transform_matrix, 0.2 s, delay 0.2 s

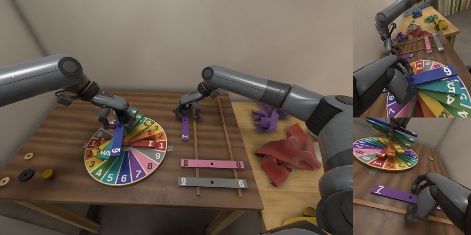R 583 -168 19, -26 9 -96, 45 89 -4, 23, tips 17 19 108, 26 74 109, 6 44 75, -13 41 67. L 502 92 117, -26 3 -97, -12 99 6, 13, tips 17 -26 108, 26 -65 110, 6 -45 63, -14 -43 56. Base. Camera 128 -18 525, 67 -15 -72, -22 -98 0
right matrix: -0.853 0.451 -0.264 0.583 0.444 0.892 0.090 -0.168 0.276 -0.040 -0.960 0.019; gripper: 0.023; thumb: 0.017 0.019 0.108; index: 0.026 0.074 0.109; middle: 0.006 0.044 0.075; ring: -0.013 0.041 0.067
left matrix: -0.958 -0.120 -0.259 0.502 -0.132 0.991 0.028 0.092 0.253 0.061 -0.966 0.117; gripper: 0.013; thumb: 0.017 -0.026 0.108; index: 0.026 -0.065 0.110; middle: 0.006 -0.045 0.063; ring: -0.014 -0.043 0.056
base: 0.000 0.000 0.000

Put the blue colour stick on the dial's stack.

right matrix: -0.853 0.451 -0.264 0.583 0.443 0.892 0.090 -0.168 0.276 -0.040 -0.960 0.019; ring: -0.013 0.040 0.066
left matrix: -0.958 -0.120 -0.259 0.502 -0.132 0.991 0.029 0.092 0.253 0.062 -0.965 0.117; gripper: 0.022; thumb: 0.018 -0.018 0.108; index: 0.027 -0.073 0.110; middle: 0.006 -0.045 0.065; ring: -0.014 -0.042 0.058
